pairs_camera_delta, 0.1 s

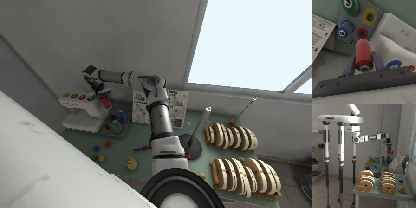R -354 -30 720, -10 56 82, -89 32 -33, 46. Base. Head 29 46. Camera 1479, 0 -70 -72

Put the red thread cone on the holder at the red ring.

position x=+0 y=+9 z=+8 rotation rx=+0.0 ry=+0.4 rz=-0.3 grip=-6 | base forward=+0 left=+0 turn_left=+0.0
